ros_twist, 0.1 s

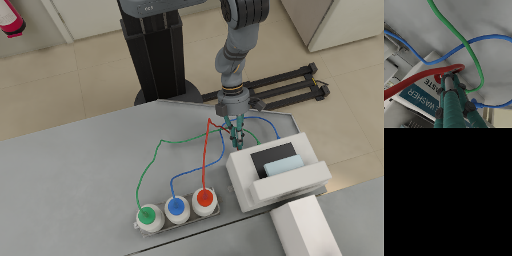R 563 152 65, 62 -3 -78, -78 2 -62, 10. Base. Camera 840 -96 1023, -37 11 -92, 30 95 -1

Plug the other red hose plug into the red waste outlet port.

twist: {linear: {x: 0.021, y: 0.002, z: 0.001}, angular: {x: 0.00, y: 0.00, z: 0.00}}
gripper: {position: 0.000}
cmd_vel: {linear: {x: 0.000, y: 0.000}, angular: {z: 0.00}}
